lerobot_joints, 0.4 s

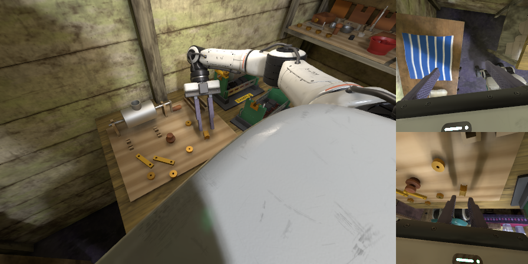R joints 68 53 -78 59 -71 110 42, 391 -377 60, -54 38 -75, -57 -82 0, 34. L joints -34 128 37 86 121 -89 18, 466 398 295, 0 0 -100, 0 -100 0, 128. Torso joints 385. Base. Head -46 50. Camera 124 -55 529, 45 -46 -77, -72 -70 0
{"right_j1.pos": 68.3, "right_j2.pos": 53.5, "right_j3.pos": -78.4, "right_j4.pos": 58.7, "right_j5.pos": -71.3, "right_j6.pos": 110.3, "right_j7.pos": 41.7, "right_grip.pos": 26, "left_j1.pos": -33.6, "left_j2.pos": 128.5, "left_j3.pos": 36.7, "left_j4.pos": 86.0, "left_j5.pos": 121.3, "left_j6.pos": -88.9, "left_j7.pos": 18.5, "left_grip.pos": 100, "t1.pos": 384.7, "forward.pos": 0.0, "left.pos": 0.0, "turn_left.pos": 0.0, "pan.pos": -46.0, "tilt.pos": 50.1}

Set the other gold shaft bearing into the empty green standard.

{"right_j1.pos": 68.1, "right_j2.pos": 53.7, "right_j3.pos": -78.4, "right_j4.pos": 59.0, "right_j5.pos": -71.4, "right_j6.pos": 109.7, "right_j7.pos": 41.7, "right_grip.pos": 26, "left_j1.pos": -33.7, "left_j2.pos": 128.5, "left_j3.pos": 36.7, "left_j4.pos": 85.9, "left_j5.pos": 121.4, "left_j6.pos": -88.9, "left_j7.pos": 18.5, "left_grip.pos": 100, "t1.pos": 384.7, "forward.pos": 0.0, "left.pos": 0.0, "turn_left.pos": 0.0, "pan.pos": -45.9, "tilt.pos": 50.1}
